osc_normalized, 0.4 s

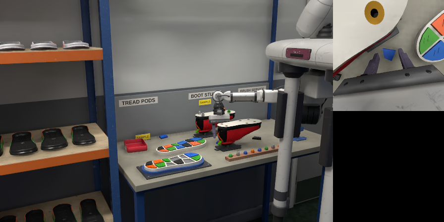R 682 218 47, -25 1 -97, 6 100 0, 53. Base. Camera -907 768 597, 96 -15 -23, -16 -99 -2

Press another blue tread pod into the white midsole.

[-0.003, 0.005, -0.028, 0.000, 0.000, 0.014, 0.04, 0.000, 0.000, 0.000]
